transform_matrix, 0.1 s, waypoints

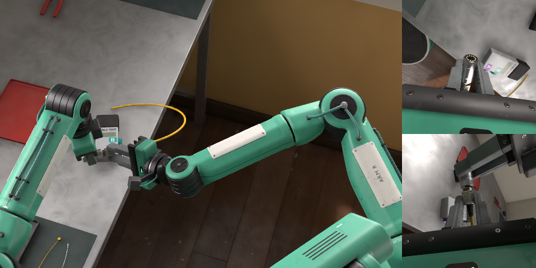R 614 256 134, 73 59 -33, 42 -2 91, 19. L 622 311 137, 0 -11 -99, 100 -3 1, 22. Camera -179 367 1345, 53 -22 -82, -33 -94 4
right matrix: -0.533 0.419 0.735 0.614 0.805 -0.015 0.593 0.256 0.260 0.908 -0.329 0.134; gripper: 0.019
left matrix: 0.035 0.999 0.004 0.622 0.994 -0.034 -0.108 0.311 -0.108 0.008 -0.994 0.137; gripper: 0.022

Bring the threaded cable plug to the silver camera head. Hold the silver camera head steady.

right matrix: -0.532 0.423 0.734 0.614 0.805 -0.015 0.593 0.257 0.261 0.906 -0.332 0.134; gripper: 0.000
left gripper: 0.000
